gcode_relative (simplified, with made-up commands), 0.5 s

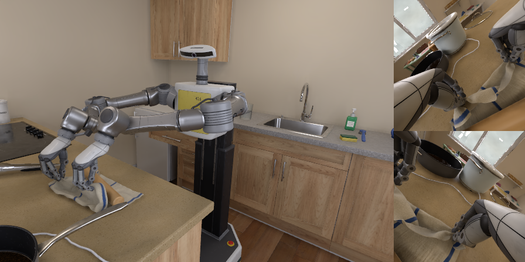R 765 -146 964, -3 0 -100, 100 9 -3, 0, tips 17 41 135, 26 53 135, 6 53 136, -11 51 131. L 741 45 993, -9 1 -100, -99 10 9, 0, tips 19 -52 133, 27 -64 136, 6 -64 134, -11 -58 132. Base. Camera 1099 744 1400, -77 -57 -28, -60 80 4

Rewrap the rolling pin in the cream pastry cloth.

T1 G91 G1 X18.1 Y-0.6 Z0.8 A0.0 B1.2 C-1.3 S0.0
T2 G91 G1 X28.0 Y12.6 Z-4.9 A0.0 B-0.5 C2.1 S0.0
